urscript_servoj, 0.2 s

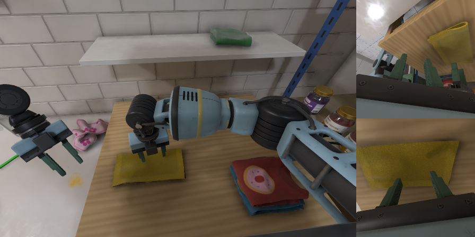R joints 97 5 -90 85 -103 89 70, 453 48 924, 4 -1 -100, 19 -98 2, 60. L joints 109 61 -99 103 120 -84 80, 402 273 990, -34 -38 -86, 68 -73 5, 38. Torso joints 471. Base. Head -6 45. Camera 152 -8 1393, 71 -7 -70, -10 -99 0
servoj([1.6890, 0.0792, -1.5664, 1.4897, -1.8054, 1.5502, 1.2207]) # right
rq_move(115) # right
servoj([1.9108, 1.0722, -1.7290, 1.7950, 2.0908, -1.4604, 1.3980]) # left
rq_move(167) # left
set_torso([0.471])
set_base([0.000, 0.000, 0.0000])
set_head([-0.1010, 0.7791])

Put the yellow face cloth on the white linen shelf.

servoj([1.6719, 0.0495, -1.5588, 1.4360, -1.8042, 1.5444, 1.2911]) # right
rq_move(103) # right
servoj([1.9216, 1.0382, -1.7347, 1.7772, 2.0701, -1.5110, 1.3724]) # left
rq_move(161) # left
